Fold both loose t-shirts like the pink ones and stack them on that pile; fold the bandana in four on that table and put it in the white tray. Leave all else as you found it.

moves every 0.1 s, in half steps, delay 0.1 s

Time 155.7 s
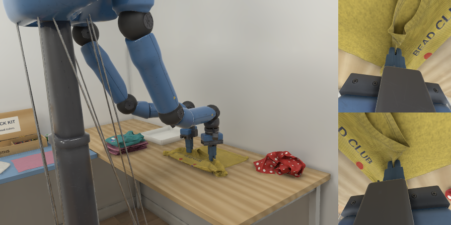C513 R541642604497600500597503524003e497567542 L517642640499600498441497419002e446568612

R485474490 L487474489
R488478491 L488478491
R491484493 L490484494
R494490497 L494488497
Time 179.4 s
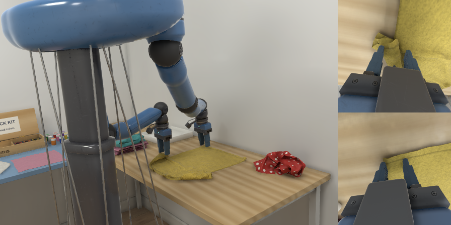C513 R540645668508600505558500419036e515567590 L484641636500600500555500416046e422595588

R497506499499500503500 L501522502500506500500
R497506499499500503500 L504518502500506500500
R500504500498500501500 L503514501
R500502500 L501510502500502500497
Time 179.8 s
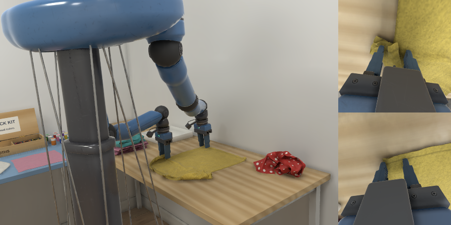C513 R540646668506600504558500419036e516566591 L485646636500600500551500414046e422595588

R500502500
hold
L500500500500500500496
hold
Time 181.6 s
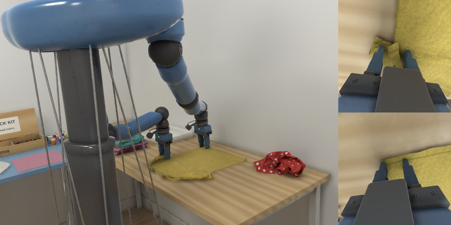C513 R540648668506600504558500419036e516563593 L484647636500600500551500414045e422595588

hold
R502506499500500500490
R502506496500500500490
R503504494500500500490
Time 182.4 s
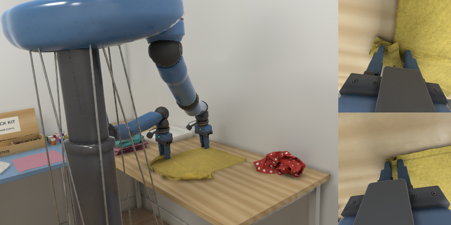C513 R541648667506600504558500419016e516565592 L485647636500600500551500414045e422595588

R505508492
R503508494500500500496
R504508491
R504508491
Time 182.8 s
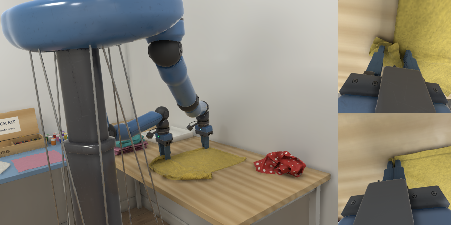C513 R542648666506600505558500419005e517566590 L484647636500600500551500414045e422595588

R504508491
R505508492
R503508494
hold
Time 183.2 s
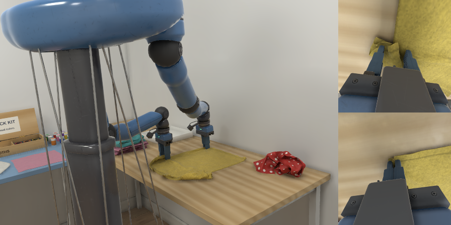C513 R542648665506600504558500419005e517568589 L484647636500600500551500414045e422595588

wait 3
L499500503
L498500504500500500490
L498500504500500500490
L499500505500500500490
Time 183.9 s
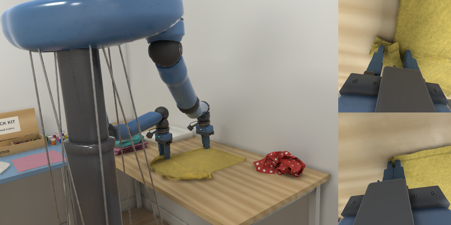C513 R542648665506600505558500419005e517568589 L484647637500600500551500414045e422595588

L497500506
L497500506500500500490
L498500504500500500490
L498500504500500500490
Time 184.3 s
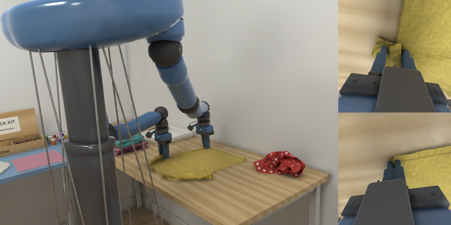C513 R542648665506600504558500419005e517568589 L483647638500600500551500414035e421595588

L497500506
L497500506500500500490
L497500506500500500490
L498500504500500500491
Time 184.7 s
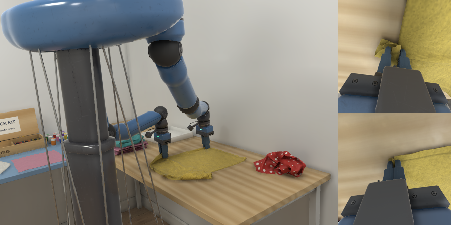C513 R542648665506600505558500419005e517568589 L483647639500600500551500414019e421595588

L499500503
L501500502500500500495
L500502500500500500495
L500502500
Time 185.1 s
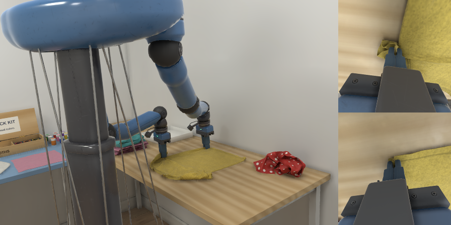C513 R542648665506600504558500419005e517568589 L482647640500600500551500414004e421595589

hold
hold
L500500500500500500490
hold
hold
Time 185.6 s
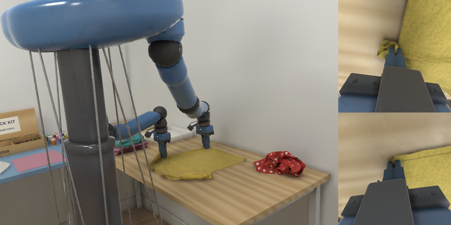C513 R542648665506600504558500419005e517568589 L482647640500600500551500414004e421595589

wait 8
L503502501
hold
hold
hold
R501502495 L501490497502504499500
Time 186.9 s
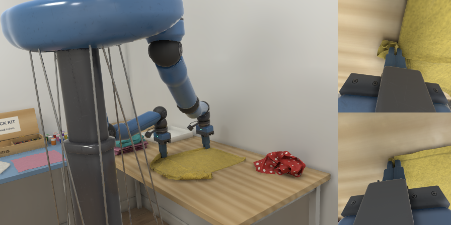C513 R542648665506600505558500419005e517568589 L482647640500600500551500414004e421595589

R501494495501500502500 L501476495502508496500
R503486494502500503500 L503462489503512494500
R504478495504500502500 L503454482502516492500
R503476494504500502500 L504454479502518492500
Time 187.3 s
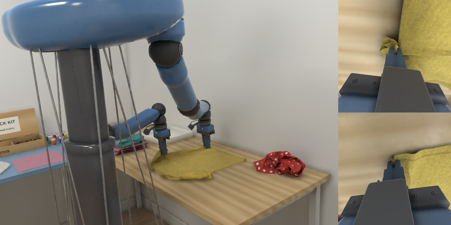C513 R543646664504600505558502419005e517570587 L483640638504600502545500410004e420596587

R504480491505500504500 L507456477505518492500
R505484492506500506500 L509460472505520492500
R507486491509500507500 L511464468502524492500
R510486489510500506500 L515466463499528491500
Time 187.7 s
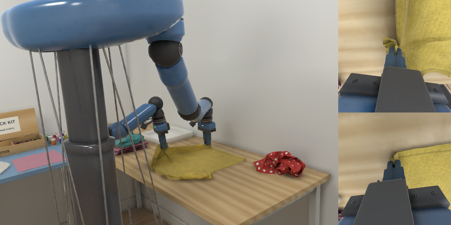C513 R544641663501600510558507419005e517574582 L485631632511599504531501405004e418597584

R508488486509500507500 L518468457500530493500
R508490486510500508500 L521474453502528492500
R511492487511500507500 L524480454500528493500
R509496488510500506500 L523490456500528496500
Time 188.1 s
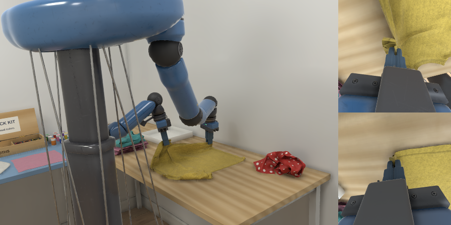C513 R546639660495598517557517420005e518579576 L489625623518598502510500400004e416597582

R509500488509500507500 L523498456499526498500
R507504489509500507500 L523508456501526502500
R508504490510500506500 L523514456500526504500
R508506490510500506500 L525520455500526504500
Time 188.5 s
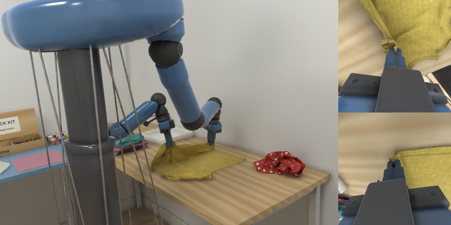C513 R547639657491597524556525421005e519582571 L494625613518598499489501401004e417597580

R508506490508500505500 L523522456500526504500
R508508490508500505500 L522524459500526507500
R508506493508500505500 L522526462500526507500
R508508493508500505500 L520528463502522508500
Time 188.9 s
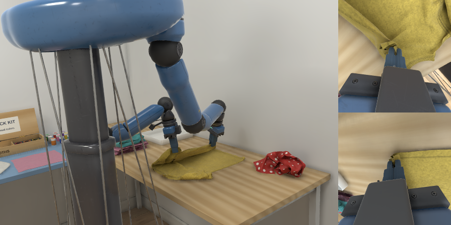C513 R549641654486594530555532423005e520585567 L500630604513599497470501405004e420597579

R508508493506502503500 L519530465503520510500
R508510493505502501500 L517534467504520511500
R509510495505500501500 L516536468504518511500
R507508496505500501500 L513534471503516510500
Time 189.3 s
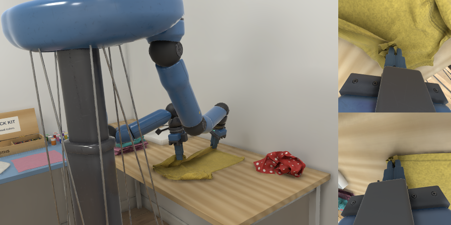C513 R550643652484593533554537424005e520586564 L504637597506600499456501410004e425596578

R506508499504500502500 L510532478502516508500
R503506501504500502500 L508526482501512506500
R504502502 L505518488500508504500
L500510493
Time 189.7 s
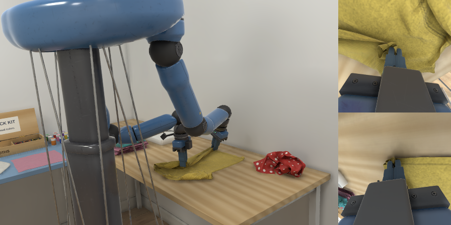C513 R551645651481592535554540426005e521587562 L507643593501600501448502415004e428595577

L497504495
hold
hold
hold
R501494506501502497500 L498490504496496500500
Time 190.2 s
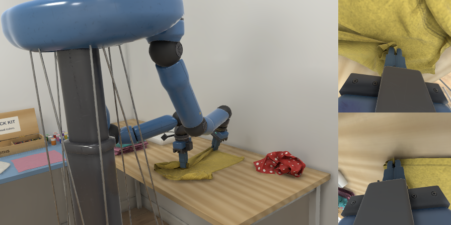C513 R551645651481592536554540426005e521587562 L507644592501600501447502415004e429595577

R501488509500502496500 L497478511495490499500
R497484511498502497500 L495468519495484496500
R496480514497502495500 L494462525493480492500
R496482514496502493500 L491462531493478492500
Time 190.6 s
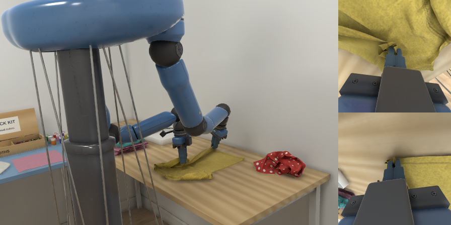C513 R551642653483592534554538425005e520587563 L507639596504600499455501411004e429595578

R495484515496500493500 L487466533493476492500
R493486516494500494500 L486472536496472493500
R490488515491500493500 L483476538497472495500
R489490513491500493500 L481476542499470494500
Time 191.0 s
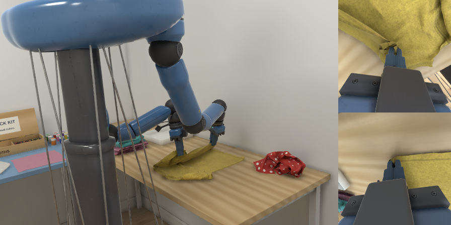C513 R549639656488594530555532423005e520585566 L505632603511599496472499404004e426595580

R490492515491502493500 L477478544499470494500
R489494513490500492500 L475484545499470494500
R489496513490500492500 L475490545500470496500
R490498515490500492500 L475498545500470500500
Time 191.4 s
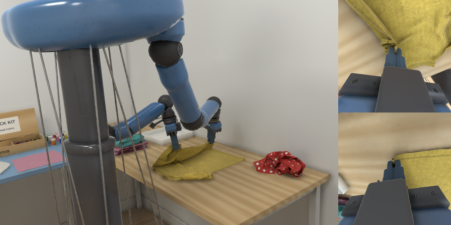C513 R547638659493597524557523421005e519582571 L500628613516599498495499400004e423596581

R491502512490500494500 L474506543500472504500
R491506512490500494500 L472512542499472505500
R491510512489500493500 L472516542500472507500
R489510513490500492500 L473522541500472507500
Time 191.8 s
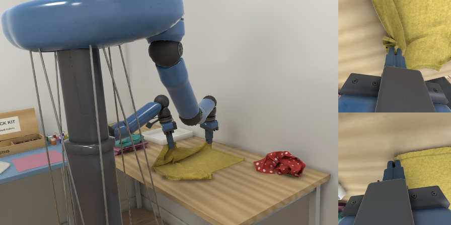C513 R546638661497599517557515419005e518579577 L494629621514599500514498401004e421596583

R491510512490500492500 L475524540500472507500
R492510510491500493500 L476526538498476508500
R493510509494500494500 L477526532498478508500
R495514508495500496500 L478530529497480506500
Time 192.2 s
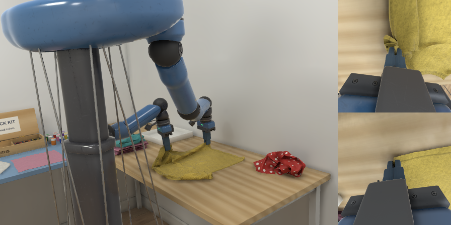C513 R543641664503599510558506419004e517574583 L489634630508600501534498406004e421596585

R495512508496500498500 L480534528497484506500
R494512506496500498500 L482534525497486506500
R494512506 L484530521499488505500
R498510504497500499500 L488524514500490504500
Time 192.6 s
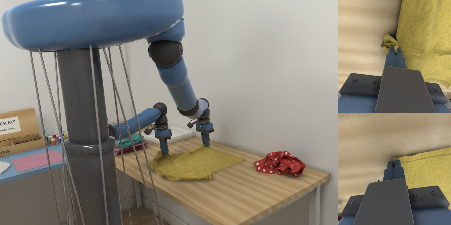C513 R542644666506600506558501419004e516570587 L484642637502600499547498412004e421596588

R499506503 L493516509499492503500
L498508504
hold
hold
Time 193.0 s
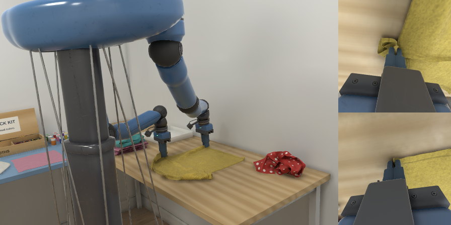C513 R542645666506600505558500419005e516568589 L483646639501600498551498414004e421595589

hold
hold
L500500500500500500516
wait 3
L498498501500498500500
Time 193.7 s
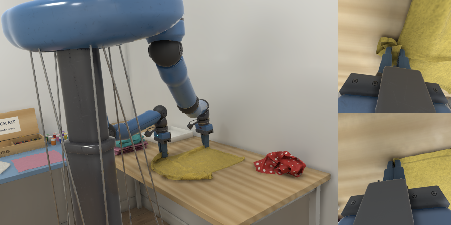C513 R542646666506600505558500419004e516568589 L483646639501600499551498414019e421595589

L497498502500494500500
L495498503501486502500
L489496504501478502500
L483496507503472501503
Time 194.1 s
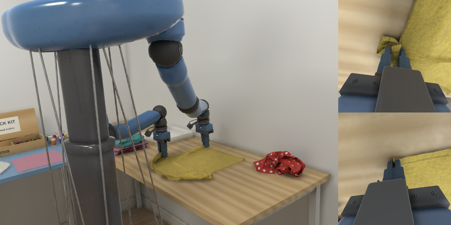C513 R542646666506600505558500419004e516568589 L482645639500600499555499417020e421595589

L479498508503470501500
L476500510500470500500
L471500510500472500500
L468502512500476500497
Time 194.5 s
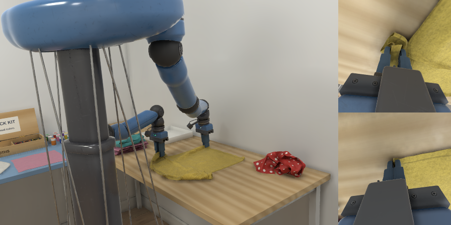C513 R542645666506600505558500419004e516568589 L477645641500600500572500431023e419596588

L464502514500476500500
L461504513500476500500
L463504512500480500500
L466502513500486500500
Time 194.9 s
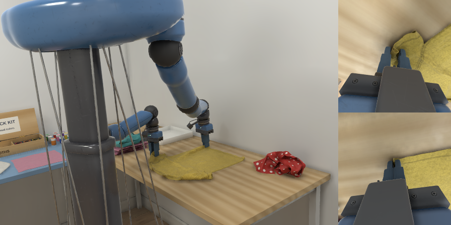C513 R542646666506600505558500419004e516568589 L470646644500600500584500446020e415597587

L465502511501488502500
L463502512501488502500
L466502513500490500503
L464502514500492500500
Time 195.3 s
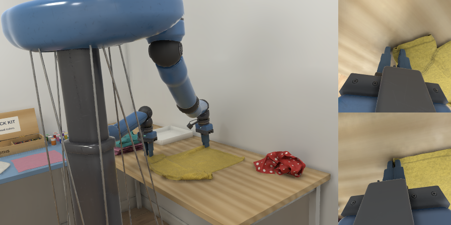C513 R542646666506600505558500419004e516568589 L462646647500600500589500455020e412598585

L461502513
L461500513
L468496512
L475492508500504500507
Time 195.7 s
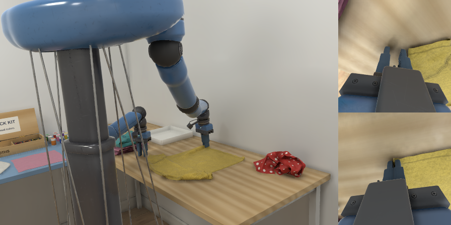C513 R542646666506600505558500419004e516568589 L454647650500600500591500458023e409598584

L483480503500510500500
L491466501500516500500
L499462498502522499500
L504464495505526497504
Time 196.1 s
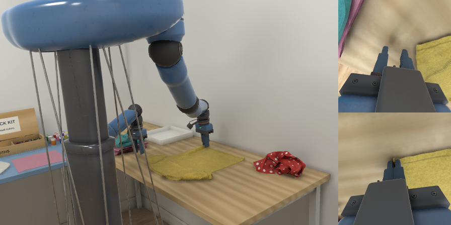C513 R542646666506600505558500419004e516568589 L449642651500600500588500452030e408598584

L510468489505528497500
L514470485505530497500
L519472484505528497500
L519478484504522495500
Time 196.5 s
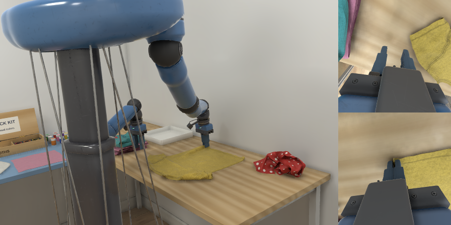C513 R542646666506600505558500419004e516568589 L451635649503600504576500434034e408599583

L515484486502516496500
L511490491503512498503
L506496494
hold
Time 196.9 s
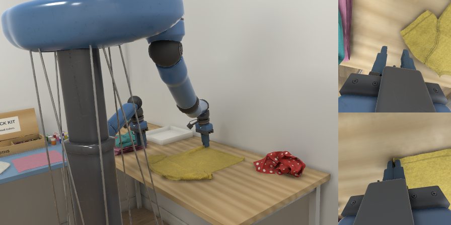C513 R542645666506600505558500419004e516568589 L455631646506600506566500425034e407599581

hold
L500498500
hold
hold
hold
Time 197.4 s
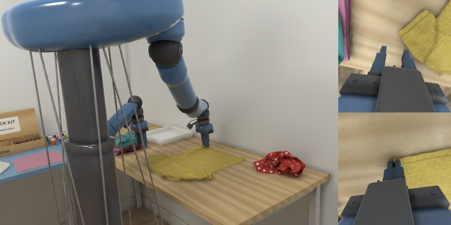C513 R542646666506600505558500419004e516568589 L455631646506600506565501424037e407599581

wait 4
L508502498498502501500
L519508496497504502500
L529514494496506505500
L535520493496508505497
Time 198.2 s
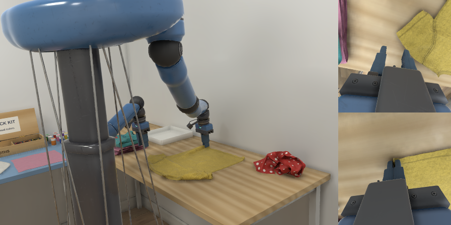C513 R542645666506600505558500419004e516568589 L458632645505600504564500423037e408599582

L533524492496508505500
L528526493496508505500
L522528494496506505500
L517530497497504502500
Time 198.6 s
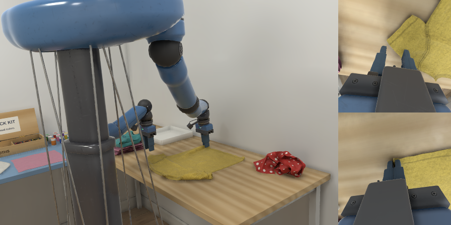C513 R542646666506600505558500419004e516568589 L465638644501600501559500419034e412598585

L512530497
L509528499
L504524500
L502516499
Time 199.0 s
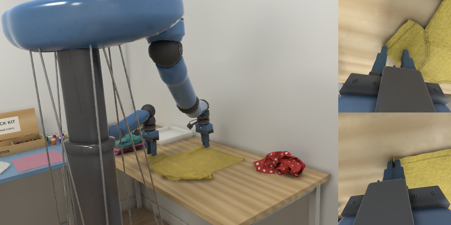C513 R542646666506600505558500419004e516568589 L467644644500600500558500419034e414597586

L502508499
hold
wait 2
L497500499
L499504498
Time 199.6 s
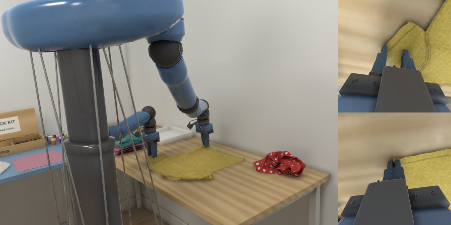C513 R542646666506600505558500419004e516568589 L468646644500600500558499419034e414597586

L500506500
L500506500
L500504500
L500504500
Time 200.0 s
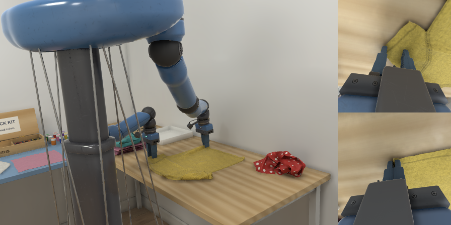C513 R542645666506600505558500419004e516568589 L468647644500600500558499419034e413597585

L500506500
L500506500
L499508498
R500500500
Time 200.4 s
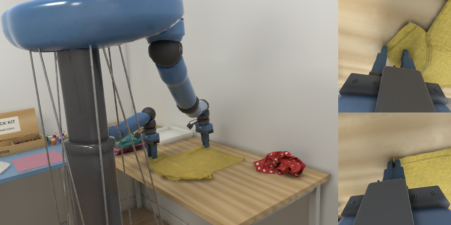C513 R542645666506600505558501419004e516568589 L468648644501600500558500419033e413597585

hold
hold
L499506498498500501492
L502506496
L503506494500500500490
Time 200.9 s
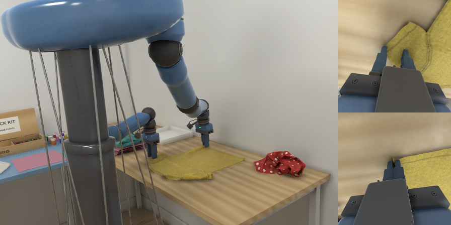C513 R542645666506600505558500419004e516568589 L468648644501600500558499419033e413597585

L503506494
L503506494
L503506494499500503490
L503508494498500501490
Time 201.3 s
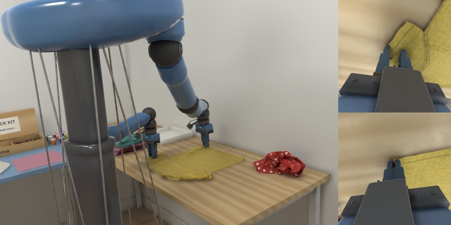C513 R542645666506600505558500419004e516568589 L468648643501600500558500419024e413598585

L501508495500500500495
L501506495500502500493
L503508494
L503508494498500501500
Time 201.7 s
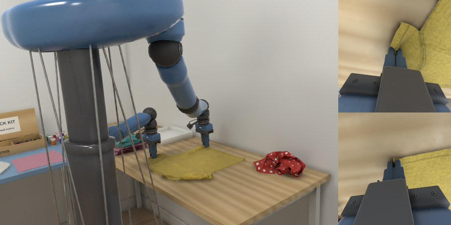C513 R542645666506600505558501419004e516568589 L469648642501600500558500419006e413598585

L502508492
hold
hold
L500508496
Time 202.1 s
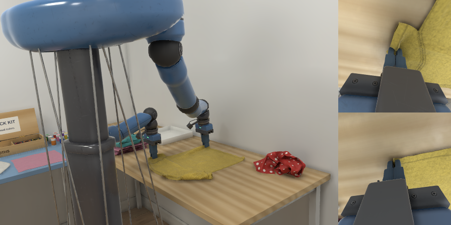C513 R542645666506600505558500419004e516568589 L470648641501600500558500419005e414598584

hold
hold
hold
R500496500 L501494495500500500500
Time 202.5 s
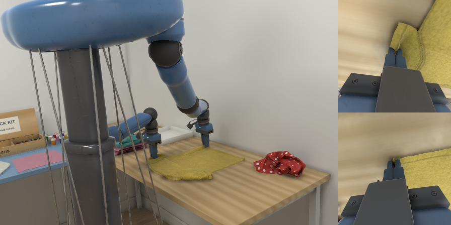C513 R542645666506600505558500419004e516568589 L470648641501600500558500419005e413598584

R501492497 L504482491503500501500
R502490496503500501500 L507466489504500500500
R503488494504500502500 L510452482506500499495
R502484492503500505500 L513452478508500498500
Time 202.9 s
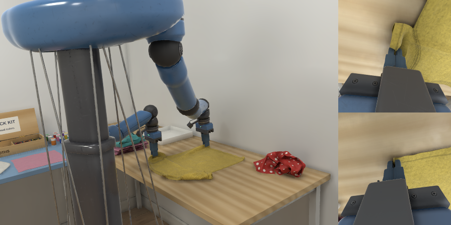C513 R542644666506600506558502419004e516570587 L471642639501600503558502418005e413598583

R504486491503500505500 L515458477508500498500
R505488492505500504500 L518462475508500498500
R505490492505498504500 L520466474510500497500
R506492490508500505500 L521470469510500497500
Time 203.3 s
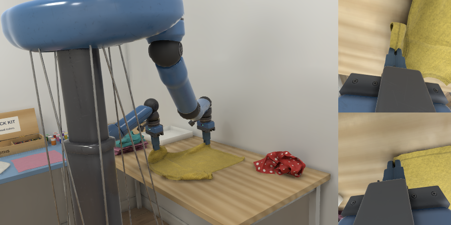C513 R543641664503600509558506419004e517573584 L474634634502600508558505419003e413598581

R507490491509500507500 L525472464510500497500
R507492489509500507500 L528474460510502497500
R507492489510500506500 L528476458510502494500
R507494489509500507500 L528482458510500494500
